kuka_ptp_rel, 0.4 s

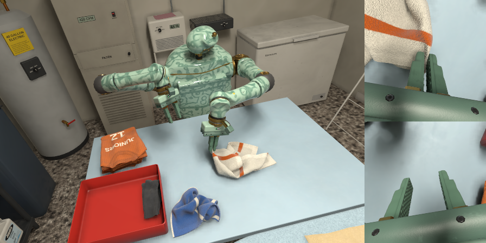R joints 144 58 -95 128 -106 100 6, 474 -201 994, 32 15 -94, 54 -84 5, 41. L joints 116 3 -87 70 121 -95 101, 612 -72 897, 15 -23 -96, 5 -97 24, 6. Torso joints 152. Base. Camera 1304 -243 1584, -80 7 -60, 18 98 -12

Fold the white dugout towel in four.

R: PTP_REL {A1 0.80, A2 -5.79, A3 -2.85, A4 -3.69, A5 3.95, A6 2.87, A7 -6.01}
L: PTP_REL {A1 -2.53, A2 -3.38, A3 -0.28, A4 -3.91, A5 -1.31, A6 0.28, A7 -4.61}
L: GRIP(39.7)
SET_torso({t1 1.4})
